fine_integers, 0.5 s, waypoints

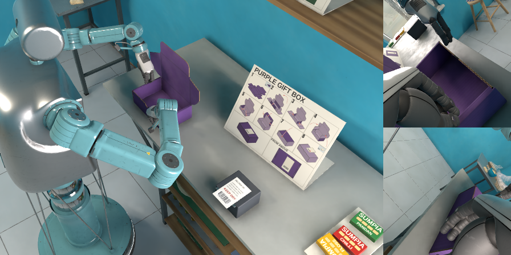R 416 -80 864, 17 0 -99, -9 100 -1, 36, tips 15 21 125, 21 72 125, 4 72 126. L 491 162 897, 3 10 -99, -4 99 10, 0, tips 15 -41 124, 22 -51 125, 4 -49 125. Base. Camera -55 -1107 2091, 35 57 -74, 85 -53 -1
41638,-8034,86416,-1318,29657,-92,3601,1529,2132,12464,2098,7240,12542,377,7225,12557,49145,16157,89654,-569,31024,1514,0,1493,-4112,12391,2161,-5092,12524,436,-4949,12510,0,0,0

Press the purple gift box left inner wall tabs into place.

41632,-8033,86397,-1318,29657,-91,3642,1460,2170,12488,2120,7281,12544,381,7221,12554,49107,16302,88836,-413,31037,1612,0,1532,-4420,12298,2115,-4770,12406,464,-4938,12475,6,-1,0
